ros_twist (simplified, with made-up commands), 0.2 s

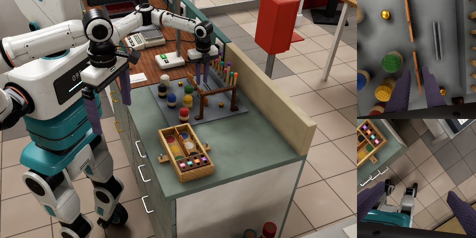R 410 -158 422, 0 0 -100, 0 -100 0, 128. L 383 532 107, 0 0 -100, 69 73 0, 24. Base. Camera 905 -733 1024, -35 68 -64, 89 45 -1

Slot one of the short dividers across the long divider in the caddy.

right_twist: {linear: {x: 0.000, y: 0.000, z: 0.000}, angular: {x: 0.00, y: 0.00, z: 0.00}}
right_gripper: {position: 0.128}
left_twist: {linear: {x: -0.001, y: 0.002, z: -0.063}, angular: {x: 0.00, y: 0.00, z: 0.00}}
left_gripper: {position: 0.024}
cmd_vel: {linear: {x: 0.000, y: 0.000}, angular: {z: 0.00}}
